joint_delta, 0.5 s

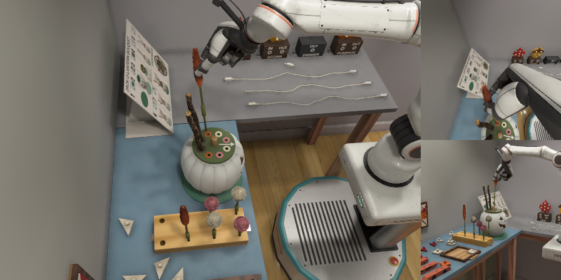R joints 6 8 80 -50 78 93, 708 -156 433, 60 12 -79, -16 -95 -26, 7, tips 22 45 176, 23 82 178, 9 64 89, -15 61 79, -31 59 72. Torso joints 478. Base. Camera 763 539 1057, -8 -58 -81, -100 9 3

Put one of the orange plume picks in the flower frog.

R505489529504477514493t502512497i501489496m500500500r500501500l501500500
